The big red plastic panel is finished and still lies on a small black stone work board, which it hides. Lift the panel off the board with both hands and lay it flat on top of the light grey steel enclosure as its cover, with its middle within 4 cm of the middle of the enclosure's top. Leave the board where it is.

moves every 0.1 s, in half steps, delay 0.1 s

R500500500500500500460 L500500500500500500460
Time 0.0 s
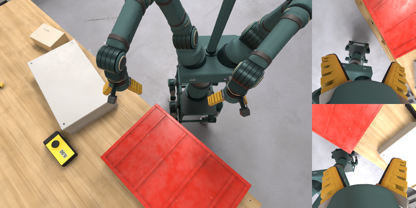C566 R462660335500600500400500498087e495602412 L563668327500600500400500498087e617602389

R504504498502500501460 L504500498501500503460
R512510496502500504460 L508502496501500506460
R526520491503498507460 L517504492502498511500
R536528486504498508500 L528506487505498518460
R554542481508498513500 L540510481506496526475
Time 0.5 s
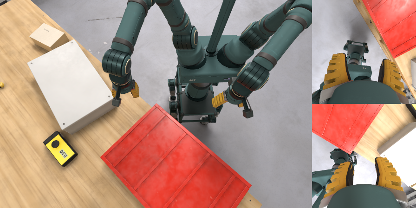C566 R466663334497600502400497497049e495602412 L565669326494600501400494497058e619602389

R566552477509496518500 L547514477507494532500
R577560475508496520500 L552516473507494536500
R581560477508496520500 L554518471507492536500
R581560480507496522500 L552522470505490535500
R580562482506494523500 L550526469502490536500
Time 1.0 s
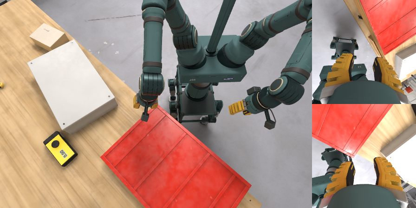C566 R484677328480598509402481493045e497603405 L578673319465594506407466490046e631604388

R583564484505494525500 L551530464500490536500
R586562488504494527500 L550534462500490536500
R586562491503492528500 L548538458498488535500
R584562494500492529500 L546542457495486535500
R582562497499490530500 L544548453494484534500
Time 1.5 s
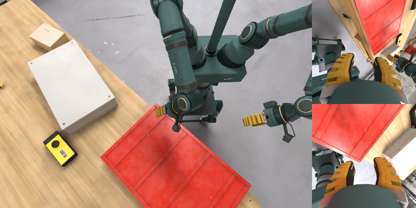C566 R506694325457589511410458486045e503606390 L590682309437578501423438482046e643608383

R579562501497490532500 L542552449492484533500
R574560502494490534500 L539558447490484532500
R568556503492488533500 L534560446490484529500
R562550506492488533500 L529560450489484527500
R555548508490488532500 L527562450489484524500
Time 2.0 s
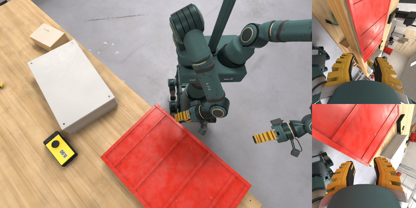C566 R526709325431573501428433481045e519613372 L601697295419556486447418478046e654621372

R549548507487486533500 L525564449488482521500
R545544504487486533500 L522564450489482519500
R542540506487486533500 L520562453490484518500
R537538506487486530500 L516562455489484517500
R533536505487486530500 L514560454487484515500
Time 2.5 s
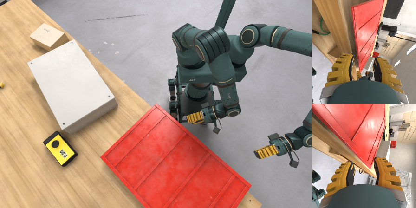C566 R538721327414548485454413482045e541624359 L607713282413538468466408480046e664639362

R531536504486484531500e576558474 L513560453488484514500
R527534504485486529500 L511556459491486513500
R522530503487488523500 L508550464490486510500
R517524504489490519500 L506540470492488509500
R512518503492490516500 L506530477494492505500
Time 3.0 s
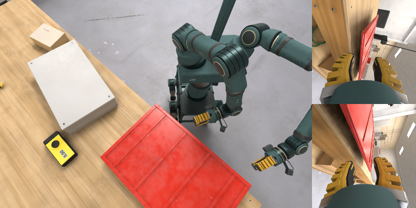C566 R545730328408523470479403490045e561638353 L610728271415525454480403486046e670659356

R509514501494492513500 L505522482495494504500
R504508501497496508500 L502516487496496502500
R503504499498498503500
R502502501499500502500 L501502498500498500500
hold
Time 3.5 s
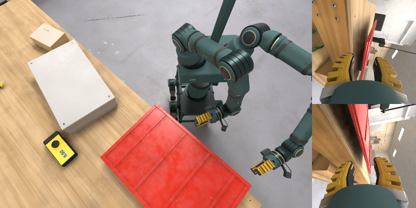C566 R547732328408514464488401493045e568645353 L610732268416521450483402488046e671667354

L500500500
hold
R479502488 L480502487499500502500
R449506472499500502500 L452506467498500503500
R427510462497500508500 L431508453495500511500
R419508459497500512500 L427506448490500518500
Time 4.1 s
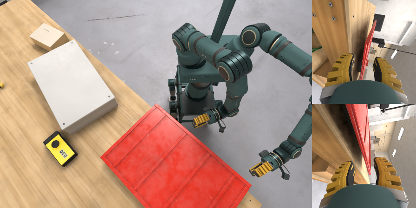C566 R542733325407513465488401493045e565645351 L606733265416519450484402489046e668670351

R436502466497498512500 L440504457489500517500
R458500476497498508492 L460500470492498512491
R473498486 L475498483494498508500
R484500492 L488500489
R493500496
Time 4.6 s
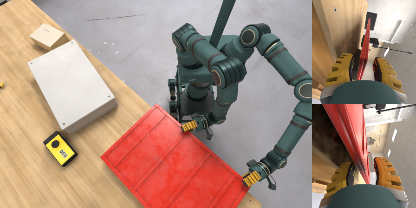C566 R527734318407505464496400496045e560649348 L592733255414506449496400496046e659682345

L498500499
R500500500500500500461 L499500502500500500462
hold
L498500499
R500498500
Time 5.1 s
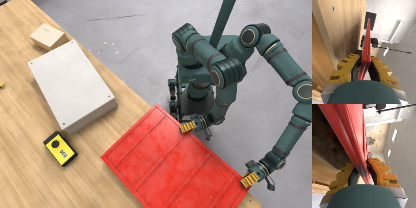C566 R526734317407505464496400496012e560649347 L592734254415505448496400496011e658683345

hold
hold
hold
hold
R500492500495500504500 L500492500495500504500
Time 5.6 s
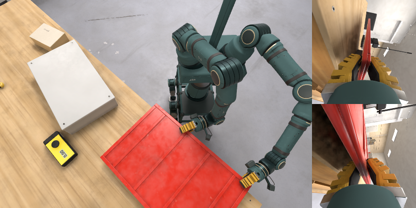C566 R526734317407505464496400495011e560648348 L591734254415506448496400496011e658683345

R500484500490500508500 L500484500493500507500
R500476500487500513500 L502476501488500511500
R500468500483500515500 L502468501483500515500
R500462500479500517500 L502464501478500519500
R500460500476500518500 L501462498476500518500e500520500
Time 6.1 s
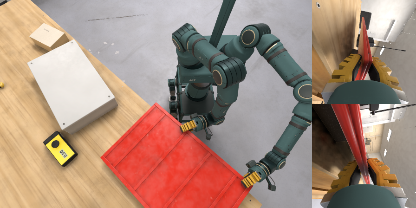C566 R526729317407496464504400502012e562649348 L591729254415496448504400502012e659685345

R499462502477500516500e534506514 L500466500478500514500e498516496
R499468502481502514500e534504514 L500472500482500512500
R502476501486502510500e520502509 L503482502487500508500
R498486499e505500503 L502490501
R497492501492500502500
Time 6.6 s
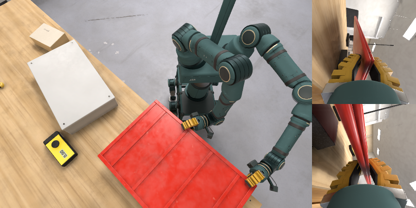C566 R527721317408480465515402515014e568648351 L592721254416479450515402514014e660687346

R499494502
hold
hold
R491490496 L491494496
R478482493 L481486492
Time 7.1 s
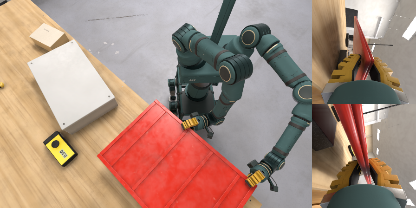C566 R526721317408480466516403516015e568648351 L591721254416479450516402515014e660687346

R462474491494502501500 L463478490
R447470493 L445474492494502501500
R425466504496504502500 L422468498494504501500
R411468517496506502500 L405470508
R405470530494506501500 L396474518494506501500
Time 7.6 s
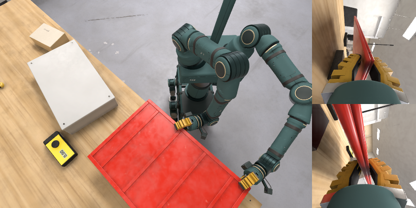C566 R515715315408480466516403516015e562643351 L580715252416479450516402514014e654685343

R408474539496508502500 L395478526494508501500
R411478546496508502500 L398482532494508501500
R412482551494510501500 L401484539494508501500
R414484555493510503500 L401488542494508501500
R416486559493510503500 L402488545494508501500
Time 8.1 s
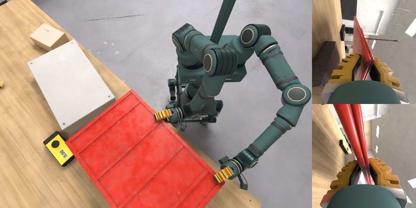C566 R491709326407480471517403515015e549636351 L552710259414479455517402514014e644685340

R418488560496510502500 L402490547494508501500e453502490
R420488561496510502500 L406492550497510501500e451502491
R420490564496512502500 L405492551496510502500
R422492565496510502500 L406492552494508501500
R419492569496510502500 L406494557496508502500
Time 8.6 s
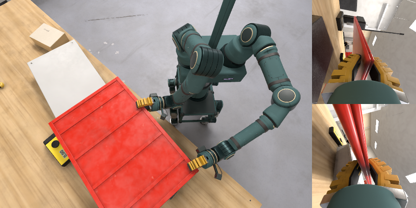C566 R469707341405479478518403514015e537635350 L526707271411479460517402512014e632686338

R421492570496510502500 L406494560494510501500
R424492572496510502500 L408494561496510502500
R424492572496510502500 L411496560496508502500
R426494573495510504500 L412496561495508504500
R424494576495508504500 L412498566495508504500
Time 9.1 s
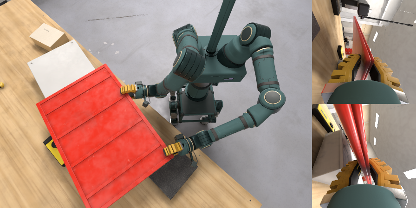C566 R449706360404479484519403513015e521637349 L501706286408479466518402511014e618689337

R427494576496508502500 L413496567496508502500
R427494579496508502500 L414498570496508502500
R429496580496508502500 L418498570
R429498580496508502500 L419500573496506502500
R433500580 L423500574494506501500
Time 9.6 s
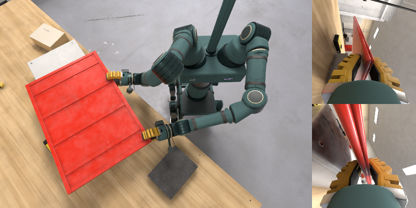C566 R429705380403479489520403512015e502643350 L478706303407479471519402510014e601692339

R434500583496506502500 L427500579493506503500
R433500585 L429502583
R433500588 L433504585
R436504590 L439506589496502502500e442514526
R441506590 L447508592
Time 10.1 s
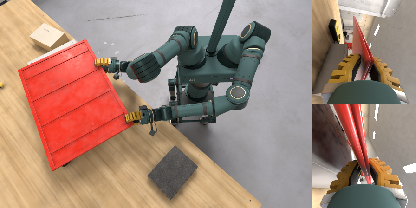C566 R412706402403479491520403512015e482652357 L457707324406479473519402510015e584693345

R444508593496500502500 L455512598496500502500
R448510590495498504500e427558550 L465512602495496504500
R459514581496496502500e438558545 L479516595495494504500
R471514565498494503500e448548544 L490516578496494502500
R481510550498496503500e459536542 L501514563496496502500e473490515
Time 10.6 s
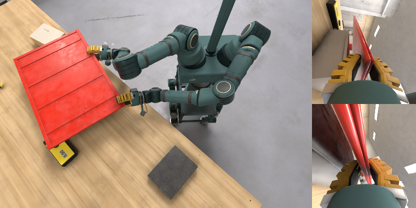C566 R397710425403479488519403513016e463666369 L446710349407479469519402511015e572695352

R486510539496496502500e470526537 L504512551496496502500
R492506526496498502500 L507506536
R496504517496498502500 L507506522493500503500
L503500509
L502500504
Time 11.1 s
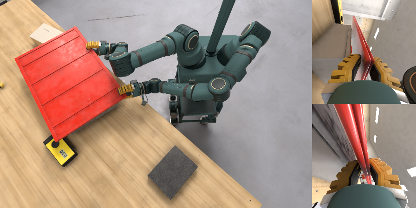C566 R394713435404479483519403513016e456673376 L447713361409479465518402512015e567694355

L502500501496502502500
hold
R500498500
R500508500495502504500 L502510501495502504500
R502518501494502505500 L503520502
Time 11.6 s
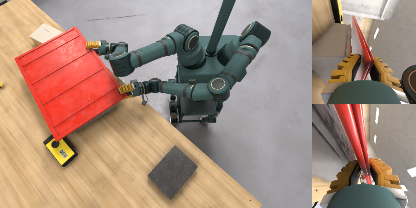C566 R394713435404479483519403513016e455673377 L447713361409479465518402512015e567694355

R502522501494502505500 L503526502494502505500
R502520501 L504520501
R502512501 L504514501
L503506499
R500500500 L502502501
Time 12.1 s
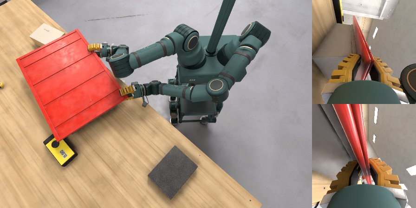C566 R394718435404477484521403514015e454677378 L447719362409476466520403514015e567698356

hold
L502500501
hold
R500500500500498500540 L502500501497500501540
R500500500500498500540 L502500501497500501540
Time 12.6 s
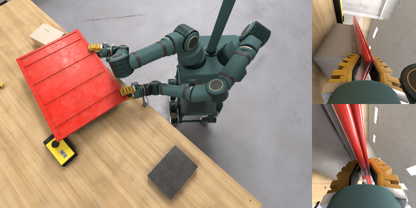C566 R394719435404477484520403514015e454677378 L447719362409476466520403513015e567698356

R500498500499500502540 L502500501497502501540
R500498500496502502540 L501500498496502502540
R500500500497500501521 L501500498496502502539
L500500500499500502500
R503502499500500500500 L502500501
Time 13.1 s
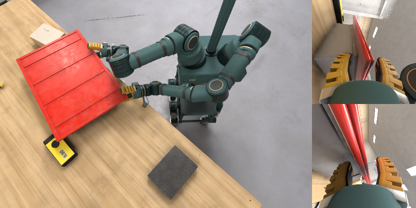C566 R394718435404477483520403515054e454678378 L447719362409476467520403514054e567698356

R515502503503504499500 L513500506501502498500
R530500506505508496500 L528498509503504495500
R555498508507516493500 L548496518507508493500
R574496512508522491500 L564498527510514490500
R585496514510526490500 L573498528510516490500e566478460
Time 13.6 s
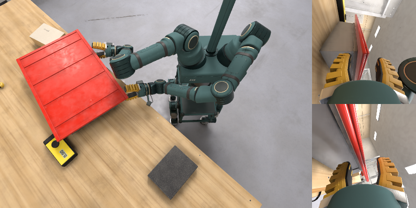C566 R403719437402481490518402509056e455676376 L455719365407481469517402510055e571696352

R582496515510526490500 L571498527508516488500e562478465
R561498510507520493500 L553498522506512492500
R540500505505514496500 L534500514503510495500
R519500504 L514500507
L506500502
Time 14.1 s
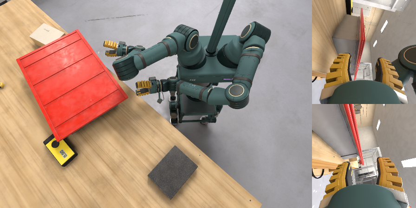C566 R419718439401488507512401500056e460671370 L469719370403489479511401503055e585690344

hold
hold
hold
hold
hold
